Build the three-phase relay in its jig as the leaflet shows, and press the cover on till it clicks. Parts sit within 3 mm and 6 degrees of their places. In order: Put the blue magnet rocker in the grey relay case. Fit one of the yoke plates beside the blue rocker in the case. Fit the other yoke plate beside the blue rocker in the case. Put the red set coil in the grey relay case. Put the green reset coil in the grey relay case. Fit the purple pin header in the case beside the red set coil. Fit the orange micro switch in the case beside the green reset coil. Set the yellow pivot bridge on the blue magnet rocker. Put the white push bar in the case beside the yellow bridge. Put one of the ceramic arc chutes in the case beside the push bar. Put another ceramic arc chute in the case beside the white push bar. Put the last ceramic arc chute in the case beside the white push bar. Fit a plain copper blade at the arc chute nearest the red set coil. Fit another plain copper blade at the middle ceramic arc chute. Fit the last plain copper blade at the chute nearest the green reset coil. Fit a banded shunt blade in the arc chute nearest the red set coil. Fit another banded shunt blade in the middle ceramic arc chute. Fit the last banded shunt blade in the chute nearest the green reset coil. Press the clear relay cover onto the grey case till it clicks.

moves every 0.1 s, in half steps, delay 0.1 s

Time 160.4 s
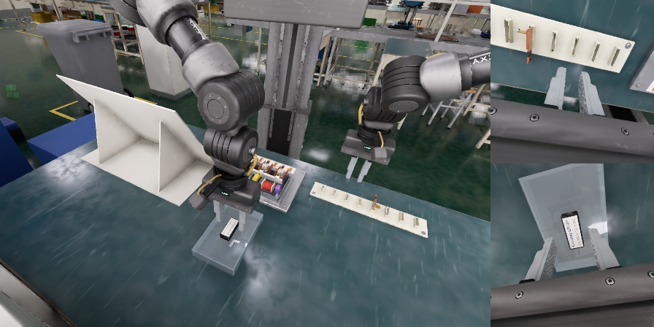C539 R493614338500600500409500542046e458505370 L581610372500600500411500546019e631510343

L560522474
L532524486
L510516495
L501506499
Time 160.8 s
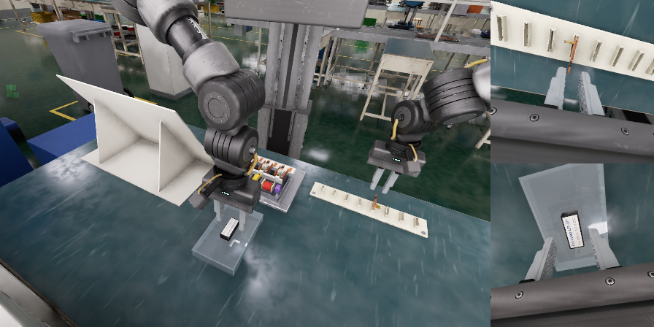C539 R493613338499600500409500542046e458505370 L592615368500600500411500546019e641510349

hold
hold
hold
hold
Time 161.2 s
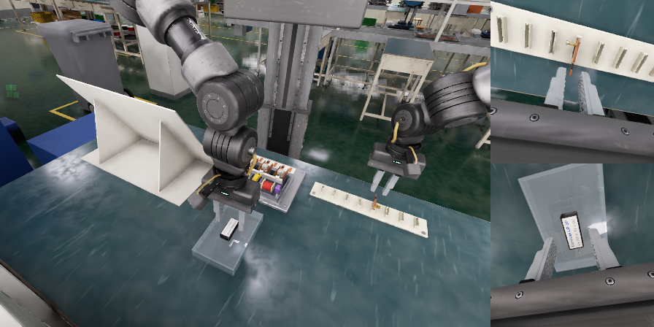C539 R493614338500600500409500542046e458505370 L592615368500600500411500546019e641510349

hold
L497500503
hold
L499500501
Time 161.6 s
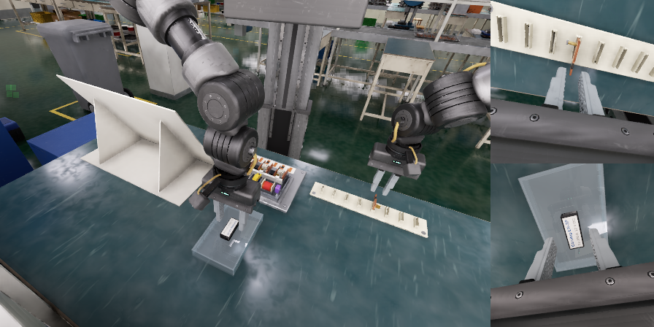C539 R493614338500600500409500542046e458505370 L592615368500600500411500546019e641510349

hold
hold
L500508500
L503518500
L503530500
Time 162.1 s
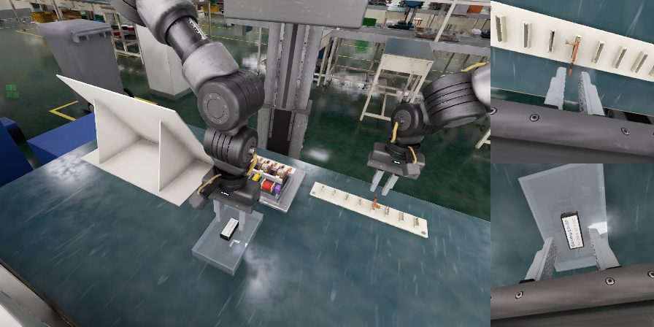C539 R493614338500600500409500542046e458505370 L592615368500600500411500546019e641510349

L500534500
L500530500
L500520500
L500510500
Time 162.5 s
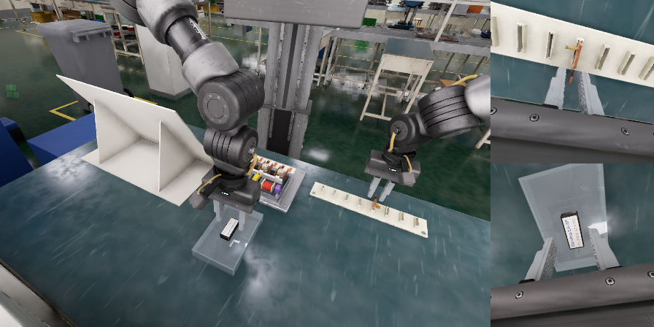C539 R493614338500600500409500542046e458505370 L592622368500600500411500546019e640514350

hold
hold
L499500501500500500481
hold
hold
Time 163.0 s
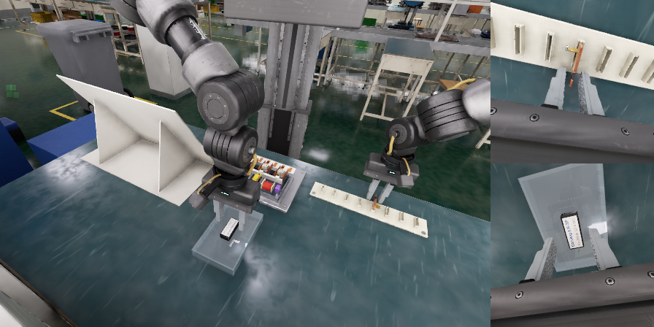C539 R493614338500600500409500542046e458505370 L592623368500600500411500546019e640515350

hold
L500500500
hold
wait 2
L500490500e493490493
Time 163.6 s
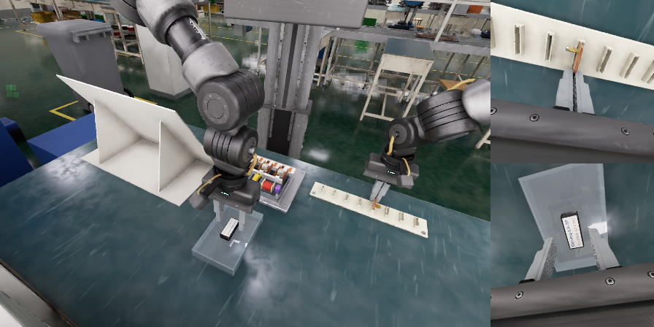C539 R493614338500600500409500542046e458505370 L592623368500600500411500546002e640515350

L500476500e495480490
L500456500e501470490
L494440503e502466489
L471436514e474474475
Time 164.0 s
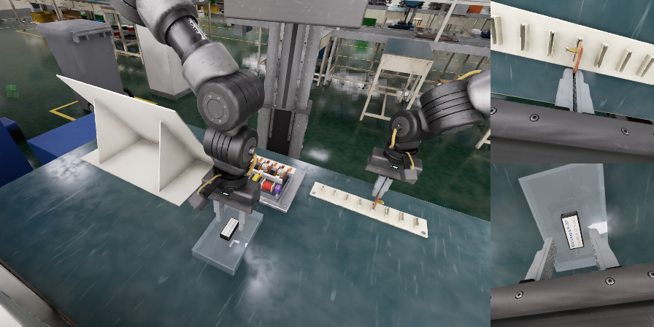C539 R493614338500600500409500542046e458505370 L592617368500600500411500546002e640511349

L443442526
L416464537
L402484540
L395496544
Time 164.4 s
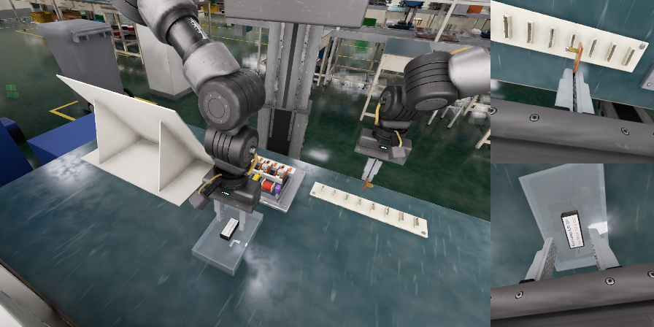C539 R493614338499600500409500542046e458505370 L578607374500600500411500546002e622511340

L395500547
L398500547e333524488
L400500546
L397500546500502500500
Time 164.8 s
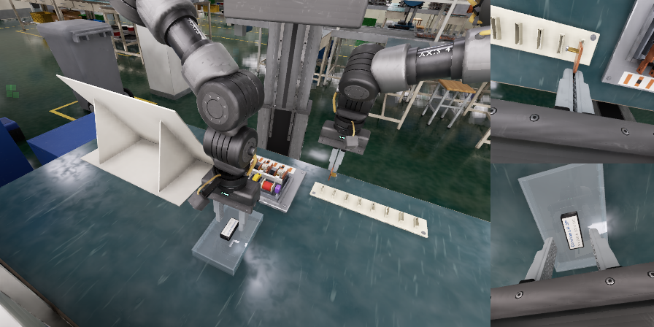C539 R493614338500600500409500542046e458505370 L557607383500600500411500546002e590516337

L397500546
L395500547e362506530
L397498546e360486536
L400498546e371482541
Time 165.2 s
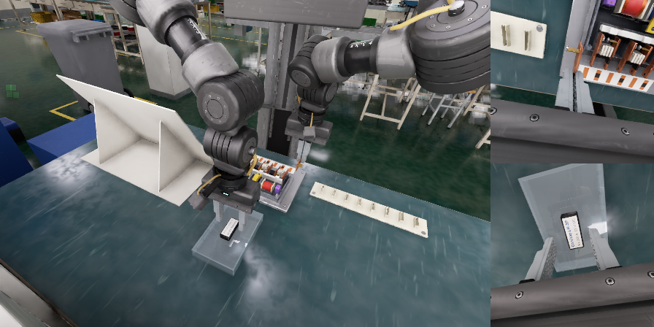C539 R493614338500600500409500542046e458505370 L539608392500600500412500547002e570518340

L397498546e390490547
L400502546e407502552
L400502546
L408510543
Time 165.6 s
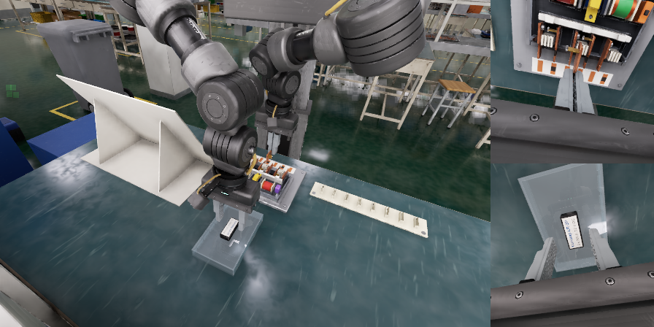C539 R493614338500600500409500542046e458505370 L519608401500600500412500547002e547516349

L420516535
L447524524
L473524511e492526523
L493516504e505522510
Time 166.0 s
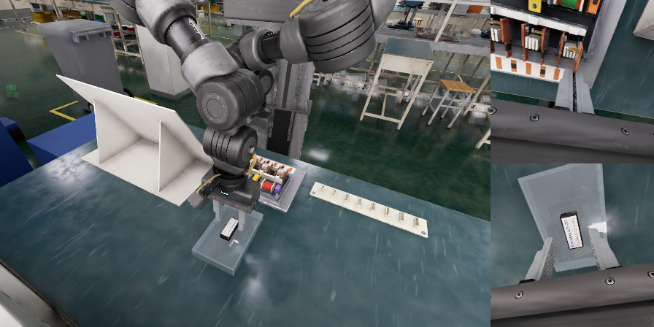C539 R493613338500600500409500542046e458505370 L505611407501600500412500547002e535518359

L500506500
hold
hold
hold
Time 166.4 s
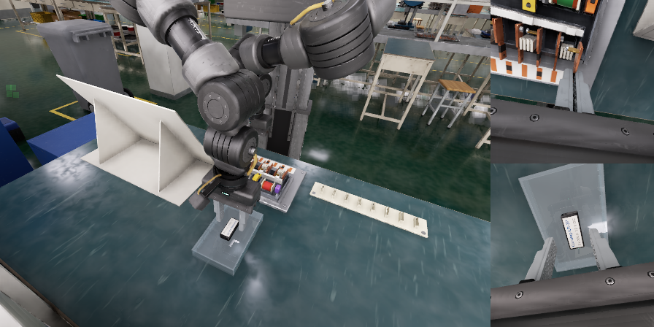C539 R493614338500600500409500542046e458505370 L505613407500600500412500547002e535521360

L499508499
L500516497
L501524499
L501526499
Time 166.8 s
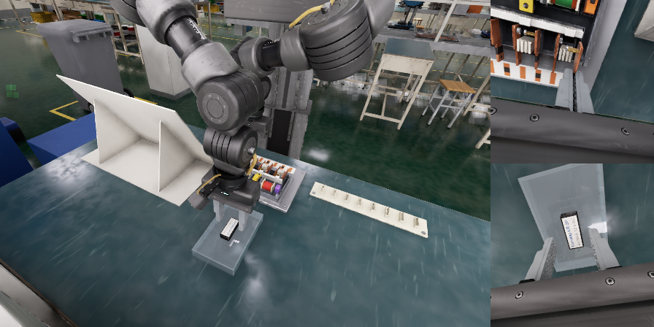C539 R493614338500600500409500542046e458505370 L504615407500600500412500547002e536523361

L500524500
L499518501
hold
hold
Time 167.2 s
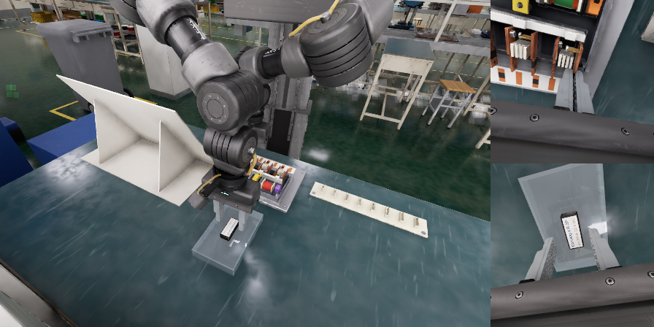C539 R493614338500600500409500542046e458505370 L505619407500600500412500547002e537525362

hold
L499502499
L499504499
L499510499
L499514499500500500511e509518505
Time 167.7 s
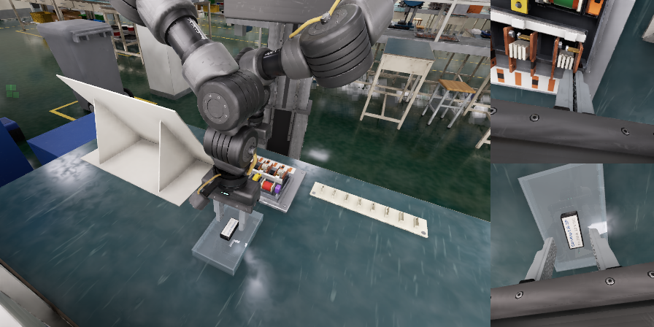C539 R493613338500600500409500542046e458505370 L505620407500600500411500547002e537526362

Le509518505
L500504500
hold
R500502500 L501498501
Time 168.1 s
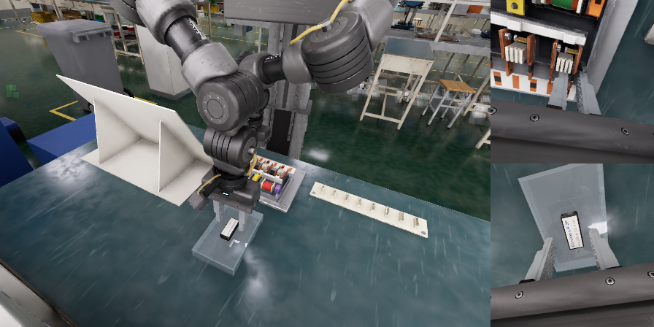C539 R493614338500600500409500542046e458505370 L504621407500600500411500546013e538528362

R497512500 L500490500
R497524500501502499500 L500476500
R496530499 L500458500
R499528499500500500468 L507446498
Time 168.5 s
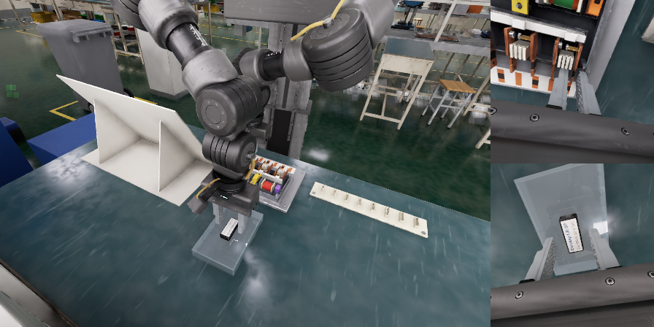C539 R493617337500600500410500543046e459507370 L504618407500600500411500546013e538527362

R500520500 L539452490
L577466479500500500503e537472455
L602482473e555476447
L609492471500500500504
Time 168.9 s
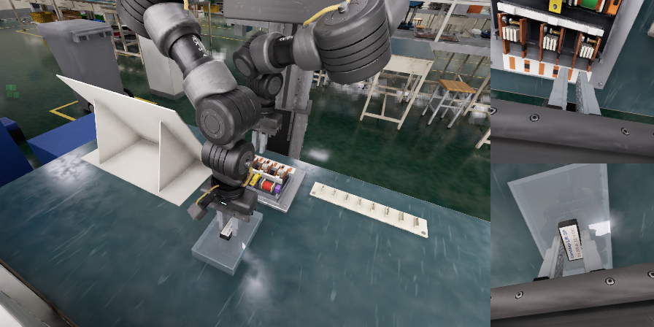C539 R492620337500600500410500543023e460510371 L517610403500600500412500547016e544520353

L608496473
L608496473
L607496471
L608496473
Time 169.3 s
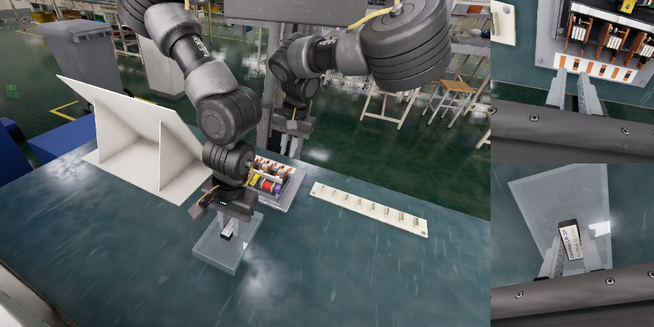C539 R493620337500600500410500543023e460510371 L536609398499600500411499546017e556520346

L608496473499500499503
L608496473
L598496474
L588496476501500499500
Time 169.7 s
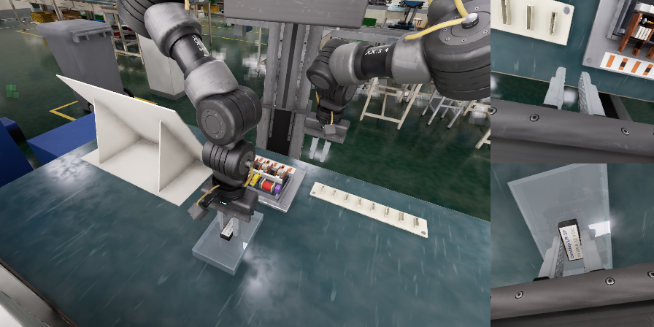C539 R493620337500600500410500543023e460510371 L557608393500600500411500546020e576520340

L565498484
L541498489e559490495
L517500497e523494496
R499500501 L504498498
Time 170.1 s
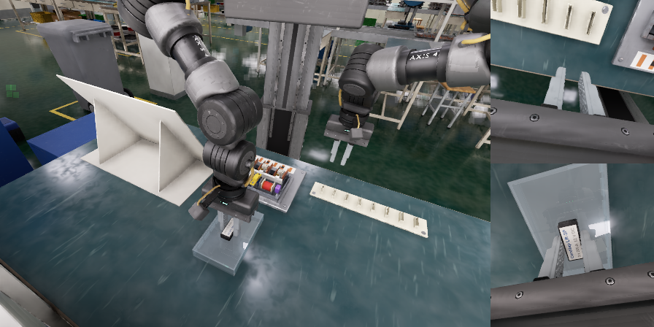C539 R493620337500600500410500543023e460510371 L569607390500600500411500547020e596518338

hold
hold
hold
hold
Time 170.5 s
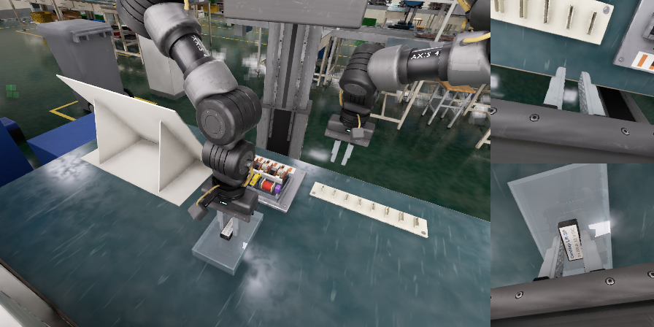C539 R493620337500600500410500543023e460510371 L569607390500600500411500546020e596518337

R500488500
R500474500500502500500
R500452500500508500500
R499436501500516500500
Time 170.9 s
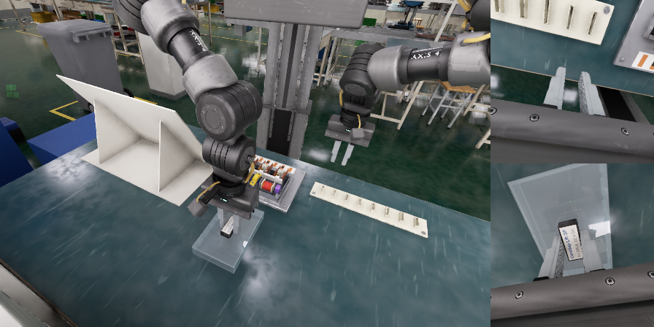C539 R493617337500600500410500544023e459509371 L569607390500600500411500546020e596518337

R502424507500538500500
R506424520500560500500
R518440548500574500500
R529462577500574500500
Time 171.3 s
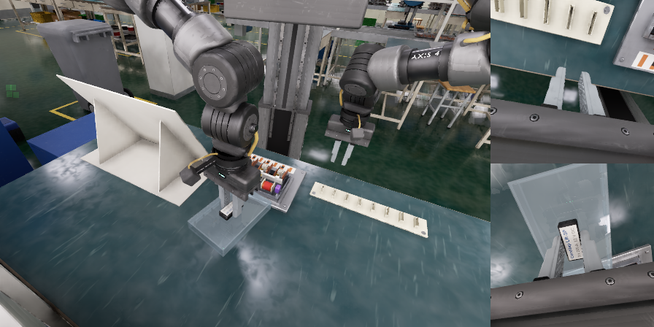C539 R494601341500600499432501573023e450500370 L569607390500600500411500546020e596518337

R540482598503572500500
R542494605503570500500
R544500608501572499500e511518502
R544502608500574500500e527502495
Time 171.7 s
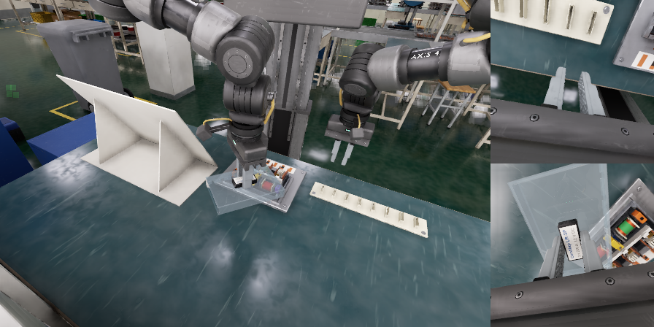C539 R502599361500600499474501597023e448505372 L569607390500600500411500546020e596518337

R544506608501574501500e539504493
R541512602503572500500e547514497
R534526584501570499500e541520500
R522536559500564500500e530532506
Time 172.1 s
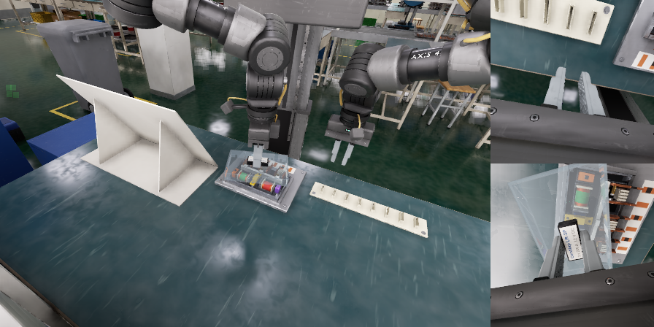C539 R510601381500600500523500597023e456507371 L569607390500600500411500547020e596518337

R511536532500548500500e516538509
R505526513500532500500e505530510
R500516503500516500500e499514504
hold
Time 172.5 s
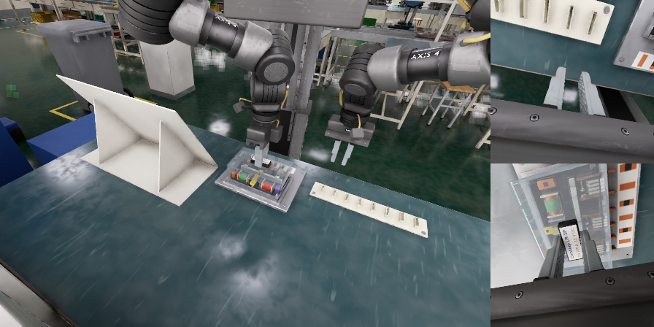C539 R512607385500600500546500589023e458512372 L569607390500600500411500546020e596518337

R500500500
hold
hold
R497508500
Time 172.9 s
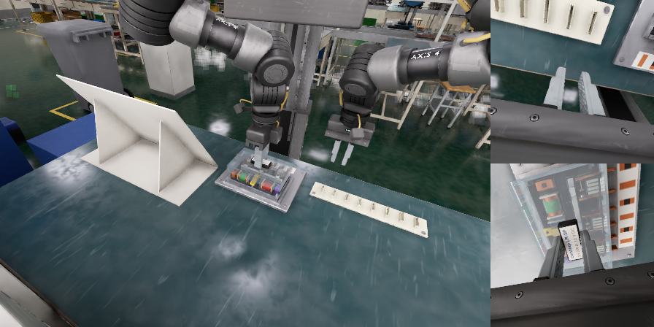C539 R512607385500600500547500588023e458513372 L569607390500600500411500546020e596518337

R497516500
R497522500
R499520499
R500520500
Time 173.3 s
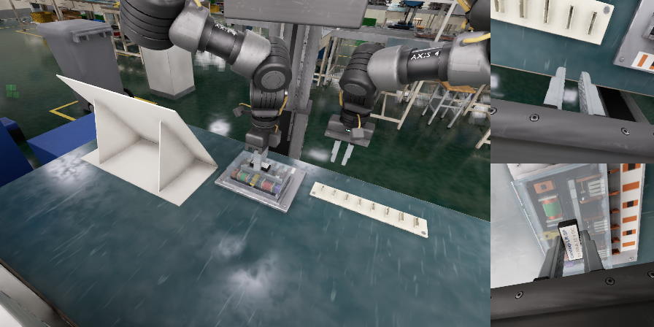C539 R511611385500600500547500589023e458515373 L569607390500600500411500546020e596518337

R500518500
R500512500
hold
hold
R500508500
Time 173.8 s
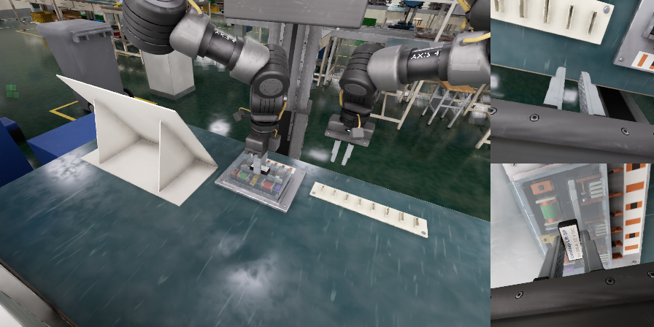C539 R511613385500600500547500589023e458517374 L569607390500600500411500546020e596518337

R500512500
R500518500
R500524500
R500530500
R500532500
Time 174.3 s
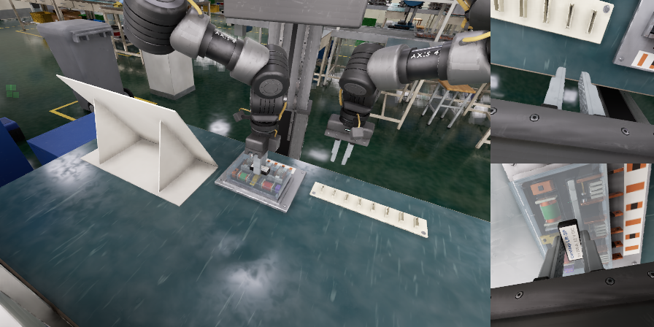C539 R511613385500600500547501589023e458517374 L569607390500600500411500547020e596518337

hold
hold
R499524499
R499516499
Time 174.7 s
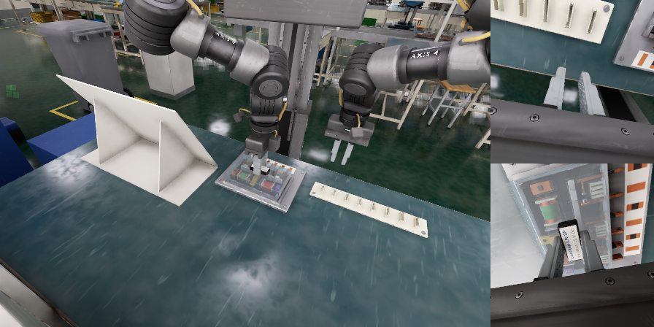C539 R511614385500600499546501589023e458518374 L569607390500600500411500546020e596518338

R499508499 L500500497
R499502499
R500500500
hold
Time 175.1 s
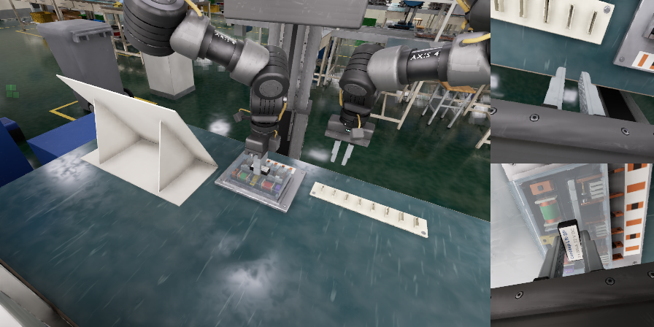C539 R511614385500600499546501589023e458518374 L569607390500600500411500546020e596518337

hold
R500494500
R500488500
hold
R501490501
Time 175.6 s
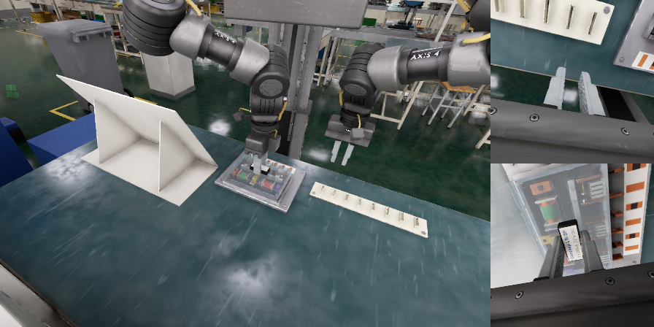C539 R511613385500600500546500589023e458517374 L569607390500600500411500546020e596518337

hold
hold
R500496500
R500498500
R500504500501500499500
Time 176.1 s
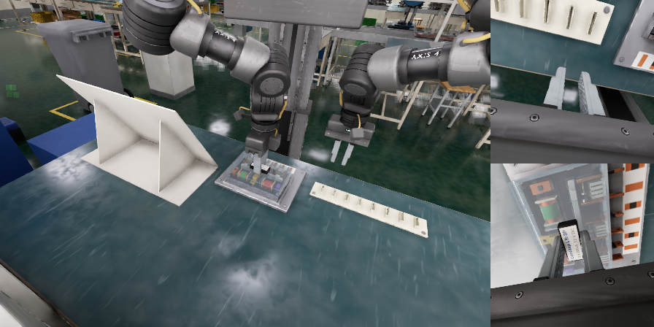C539 R512613385500600500546500589023e458517374 L569607390500600500411500546020e596518337

R500504500
hold
R500498500500500500511
hold
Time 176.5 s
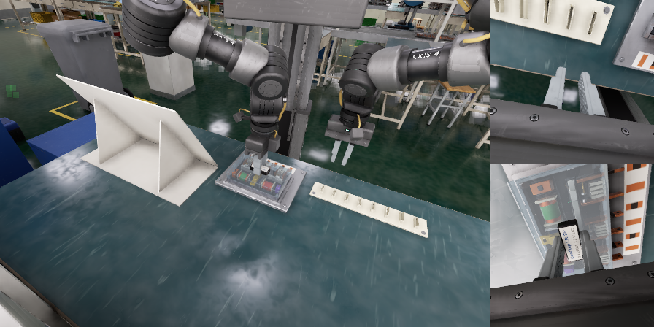C539 R512614385500600500546500589023e458518374 L569607390500600500411500546020e596518337

hold
hold
R499494501
R499482501
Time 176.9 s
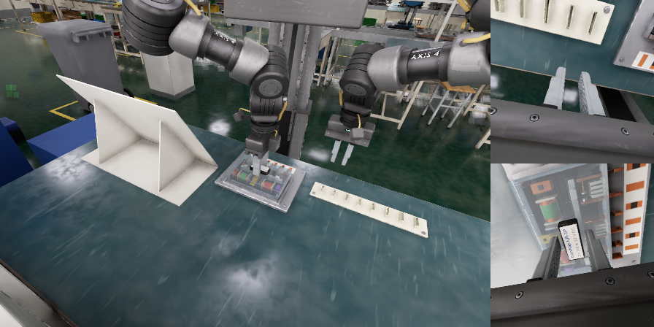C539 R512613385500600500547500589034e458517374 L569607390500600500411500546020e596518337

R500466500
R500450500e501460484
R496432502500500500504e497442480
R485416505e496414475
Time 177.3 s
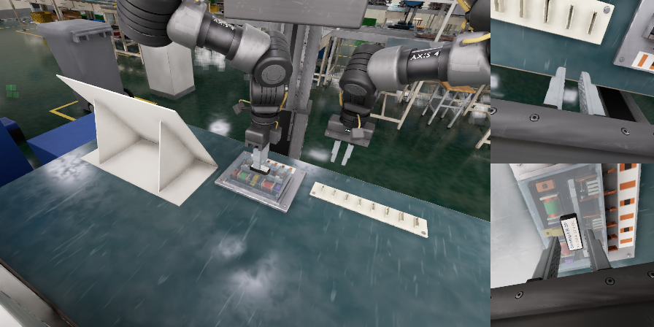C539 R511604385500600500547500589035e457510372 L569607390500600500411500546020e596518337

R462416511501500501506e475412480
R433428519e446424490
R409444527501500499504e414446507
R399456529
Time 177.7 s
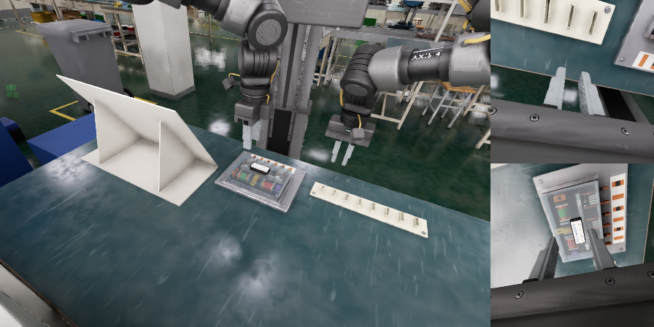C539 R502590388500600500546500589045e452497369 L569608390500600500411500546020e596518338

R399464529
R406468527501500501500
R426474524501500501503
R452480516
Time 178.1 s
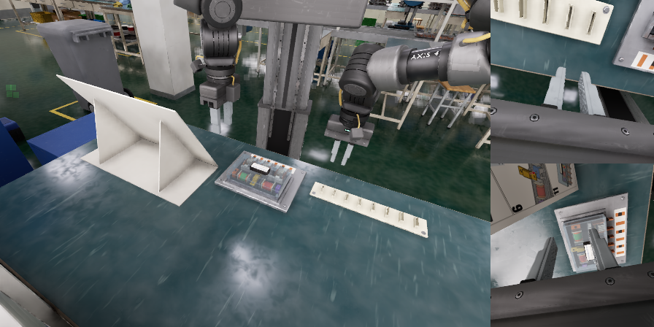C539 R483583393501600500546499589048e433490373 L569607390500600500411500546020e596518338

R475490509
R489496503
hold
hold
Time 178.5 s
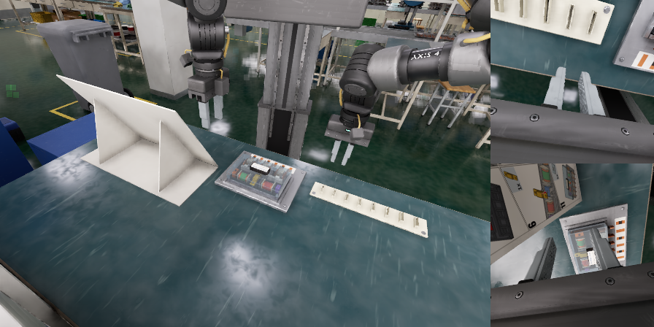C539 R478581395501600501546499589048e425488376 L569607390500600500411500546020e596518338

hold
hold
hold
hold
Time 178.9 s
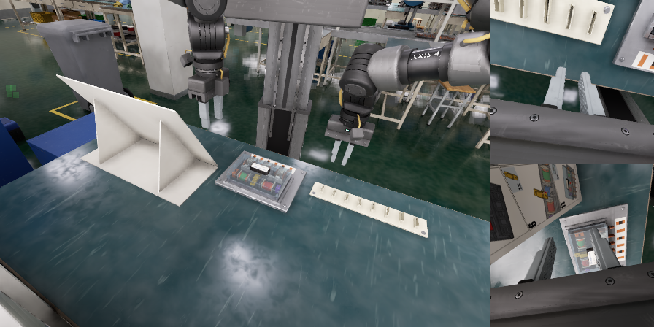C539 R478581395501600501546499589048e425488376 L569607390500600500411500546020e596518338

hold
hold
hold
hold
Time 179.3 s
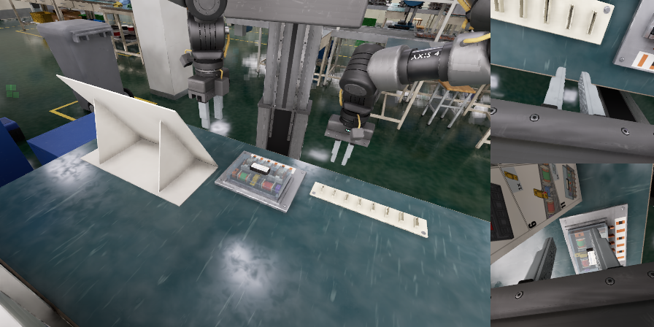C539 R478581395501600501546499589048e425488376 L569607390500600500411500546020e596518338

done
